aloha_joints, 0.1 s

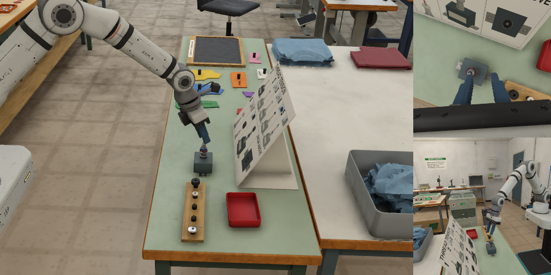R joints -25 41 90 0 28 0, 672 282 136, 32 14 -94, 42 -91 1, 31. Torso joints 514. Base. Camera 682 -992 877, 0 86 -50, 100 2 3
[-0.432, 0.718, 1.572, -0.008, 0.491, 0.002, 0.28, 0.514, 0.000, 0.000, 0.000]

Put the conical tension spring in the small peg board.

[-0.465, 0.765, 1.520, -0.005, 0.495, -0.010, 0.28, 0.514, 0.000, 0.000, 0.000]
